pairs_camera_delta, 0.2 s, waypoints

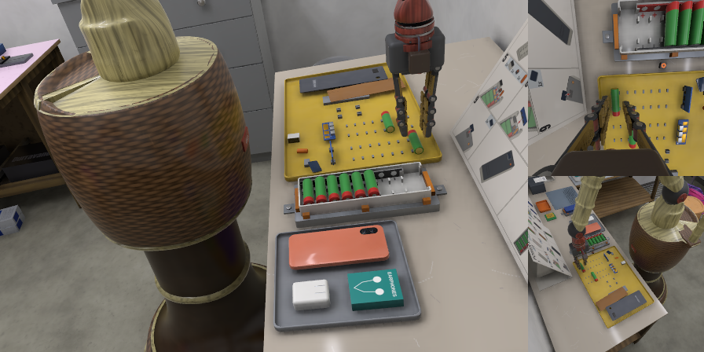R 290 -100 904, 19 79 58, -98 13 15, 27. Camera 1314, -19 -79 -58

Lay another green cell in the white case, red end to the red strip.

position x=+4 y=+11 z=+9 rotation rx=-0.2 ry=-0.1 rz=-0.6
